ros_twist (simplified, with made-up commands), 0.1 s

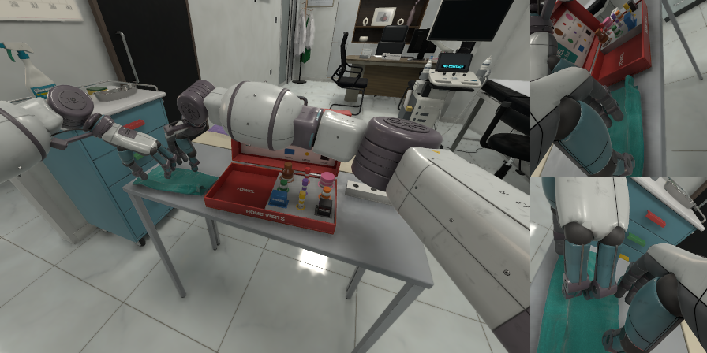R 887 189 65, 5 -2 -100, 70 71 2, 53, tips 21 21 153, 30 94 154, 6 94 155. L 830 276 65, 14 -8 -99, -1 100 -8, 52, tips 21 -22 153, 30 -94 155, 6 -94 154. Base. Head -6 36. Camera 265 -9 441, 80 -9 -59, -11 -99 0

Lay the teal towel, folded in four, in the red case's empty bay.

right_twist: {linear: {x: 0.041, y: 0.052, z: -0.004}, angular: {x: -0.02, y: -0.05, z: 0.75}}
right_gripper: {position: 0.052}
right_thumb: {thumb_x: 0.000, thumb_y: 0.000, thumb_z: 0.000}
right_index: {index_x: 0.000, index_y: 0.000, index_z: 0.000}
right_middle: {middle_x: 0.000, middle_y: 0.000, middle_z: 0.000}
left_twist: {linear: {x: -0.013, y: -0.048, z: -0.005}, angular: {x: 0.12, y: -0.22, z: -0.73}}
left_gripper: {position: 0.052}
left_thumb: {thumb_x: 0.000, thumb_y: 0.000, thumb_z: 0.000}
left_index: {index_x: 0.000, index_y: 0.000, index_z: 0.000}
left_middle: {middle_x: 0.000, middle_y: 0.000, middle_z: 0.000}
cmd_vel: {linear: {x: 0.000, y: 0.000}, angular: {z: 0.00}}
head: {pan: 0.00, tilt: 0.00}
